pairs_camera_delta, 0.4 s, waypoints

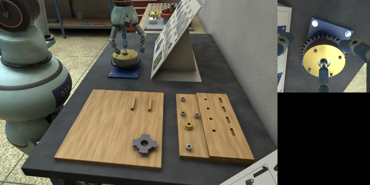R -46 -167 724, 3 82 57, -94 -16 29, 73, tips 0 -61 147, 32 18 147, -31 18 147. Base. Camera 1246, -3 -82 -57

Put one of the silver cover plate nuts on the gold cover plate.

position x=+11 y=+36 z=-40 rotation rx=+0.4 ry=+18.5 rz=+12.9 grip=-23 thumb thumb_x=+0 thumb_y=+0 thumb_z=+0 index index_x=-16 index_y=-9 index_z=+0 middle middle_x=+16 middle_y=-9 middle_z=+0 | base forward=+0 left=+0 turn_left=+0.0
